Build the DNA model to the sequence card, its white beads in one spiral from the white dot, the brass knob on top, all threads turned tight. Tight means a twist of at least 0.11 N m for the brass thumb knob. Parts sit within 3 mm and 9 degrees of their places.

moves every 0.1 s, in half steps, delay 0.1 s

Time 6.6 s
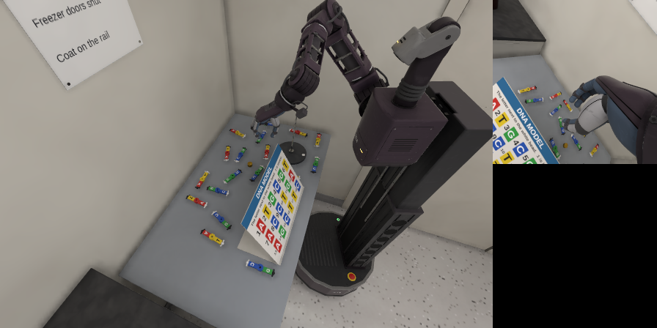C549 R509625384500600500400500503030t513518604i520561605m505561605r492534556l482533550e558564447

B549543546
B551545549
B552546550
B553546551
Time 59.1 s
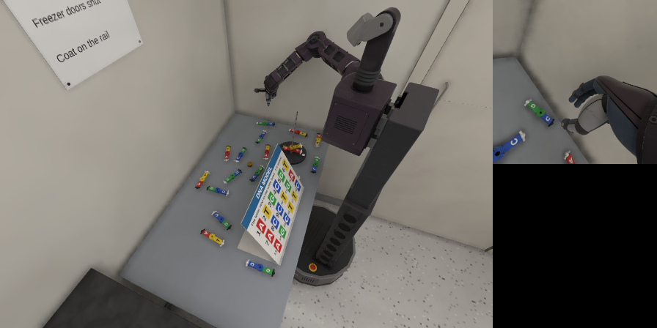C549 R526699539500600500508500600030t513518604i520561605m505560606r491534556l482532550e577612520

R519604537501510501500e507600502
R516604532501508501500e506602495
R515604527501508501500e503598486
R509588516e496582481
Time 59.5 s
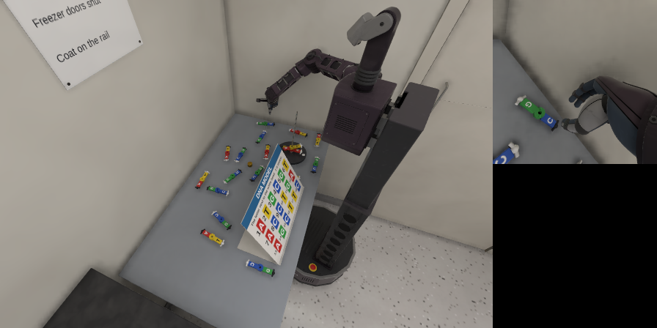C549 R529721547500600500514500599030t513518604i520561605m505560606r491534556l482532550e578631520

R503566506e499566482
R500536497e500540489
R499514496
hold
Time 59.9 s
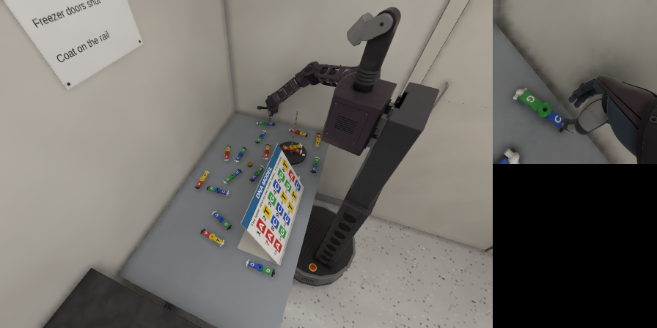C549 R530733548500600500516500599030t513518604i520561605m505560606r491534556l482532550e578645517

R499498499500500500500
hold
hold
R500522494
